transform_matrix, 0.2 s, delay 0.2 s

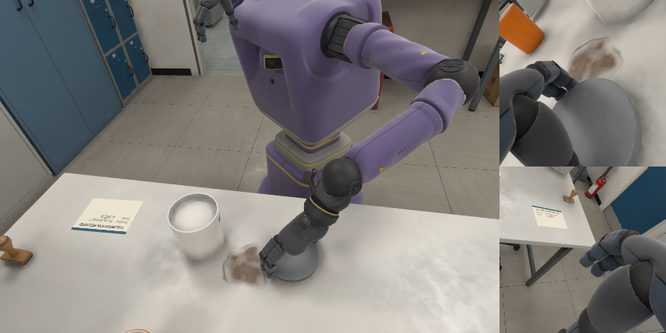R 407 73 313, 0 0 -100, 100 0 0, 83, tips 17 -11 104, 26 92 107, 7 92 107. L 544 559 8, 1 1 -100, -100 0 -1, 83, tips 17 20 98, 26 -102 100, 7 -102 100. Camera 756 837 568, -34 -67 -66, -85 52 -9
right matrix: 0.000 1.000 -0.003 0.407 1.000 0.000 -0.002 0.073 -0.002 -0.003 -1.000 0.313; gripper: 0.083; thumb: 0.017 -0.011 0.104; index: 0.026 0.092 0.107; middle: 0.007 0.092 0.107
left matrix: 0.003 -1.000 0.010 0.544 -1.000 -0.003 0.009 0.559 -0.009 -0.010 -1.000 0.008; gripper: 0.083; thumb: 0.017 0.020 0.098; index: 0.026 -0.102 0.100; middle: 0.007 -0.102 0.100

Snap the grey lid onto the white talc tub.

right matrix: 0.000 1.000 -0.002 0.407 1.000 0.000 -0.001 0.073 -0.001 -0.002 -1.000 0.313
left matrix: 0.003 -1.000 0.011 0.545 -1.000 -0.003 0.008 0.557 -0.008 -0.011 -1.000 0.033; thumb: 0.017 0.008 0.104; index: 0.026 -0.090 0.103; middle: 0.007 -0.098 0.102
